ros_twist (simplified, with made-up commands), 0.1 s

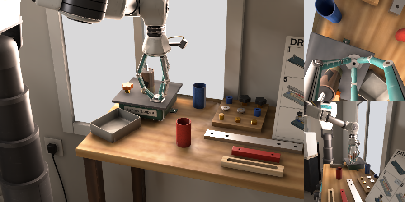R 395 228 75, 0 0 -100, -10 -99 0, 19, tips 0 -16 199, 13 8 199, -15 8 199. Camera 969 -990 777, -39 79 -47, 91 42 -3

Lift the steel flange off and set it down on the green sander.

twist: {linear: {x: 0.000, y: 0.000, z: 0.000}, angular: {x: 0.00, y: 0.00, z: 0.00}}
gripper: {position: 0.005}
thumb: {thumb_x: 0.000, thumb_y: -0.050, thumb_z: 0.020}
index: {index_x: 0.091, index_y: 0.040, index_z: 0.030}
middle: {middle_x: -0.099, middle_y: 0.060, middle_z: 0.049}
